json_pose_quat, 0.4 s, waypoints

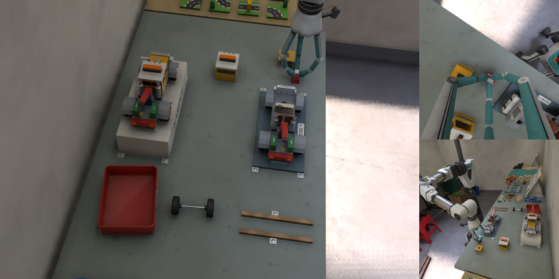R 519 -484 31, -2 3 -100, -29 96 4, 10, tips 0 -10 199, 11 6 200, -10 6 200. Camera 372 553 1016, 22 -58 -79, -92 -39 3
{"arm": {"position": [0.519, -0.484, 0.031], "rotation": [0.009, 0.145, -0.989, -0.018], "gripper": 0.010, "thumb": [0.000, -0.010, 0.199], "index": [0.011, 0.006, 0.200], "middle": [-0.010, 0.006, 0.200]}}

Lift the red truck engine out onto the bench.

{"arm": {"position": [0.519, -0.483, 0.029], "rotation": [0.007, 0.142, -0.990, -0.018], "gripper": 0.017, "thumb": [0.000, -0.014, 0.199], "index": [0.015, 0.008, 0.200], "middle": [-0.014, 0.008, 0.200]}}
